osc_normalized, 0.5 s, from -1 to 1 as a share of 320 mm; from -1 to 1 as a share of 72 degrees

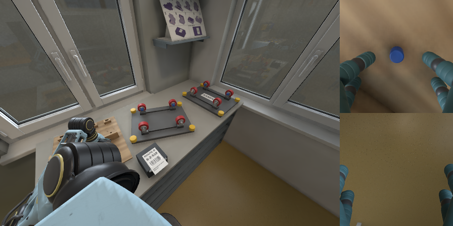R 173 -338 573, 1 0 -100, 99 16 1, 112, tips 19 -66 131, 19 66 131, -19 66 131, -19 -66 131. L 92 555 693, 1 0 -100, -83 -56 -1, 55, tips 19 39 131, 19 -33 130, -19 -55 132, -19 55 131. Base. Head 44 41. Camera 111 59 1265, 54 53 -65, 70 -72 0

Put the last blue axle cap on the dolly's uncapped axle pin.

[0.000, 0.000, 0.000, 0.000, 0.000, 0.000, -1.00, 0.000, 0.000, 0.000, 0.000, 0.000, 0.000, 0.000, 0.000, 0.000, 0.000, 0.000, 0.000, 0.013, -0.019, 0.068, -0.119, -0.306, 0.223, -0.32, 0.000, -0.003, 0.001, 0.000, -0.003, 0.001, 0.000, 0.042, 0.001, 0.000, -0.043, 0.001, 0.000, 0.000, 0.000, 0.000, 0.000]
